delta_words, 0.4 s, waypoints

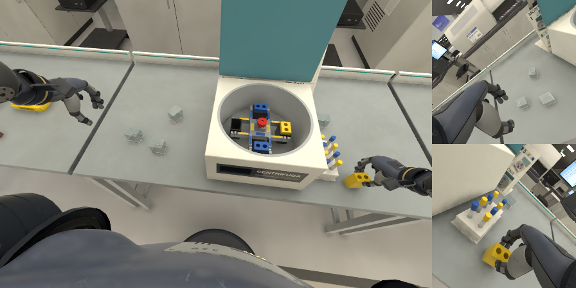R 507 599 237, 0 100 -1, -1 1 100, 28, tips 15 25 124, 24 68 125, 7 68 125, -10 40 64, -21 39 58. L -342 387 342, 0 100 0, -6 0 -100, 44, tips 15 -17 124, 24 -76 126, 7 -76 125, -10 -40 66, -21 -39 59. Base. Camera 666, 0 85 53, 100 0 0

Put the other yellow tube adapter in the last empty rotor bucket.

R up 6 tipaway 1 close 15t502525492i498486496m499488496r500500496l501501497 L right 0 tipaway 0 close 1t500500500i500500500m500501500r500500500l501500500 B500500500
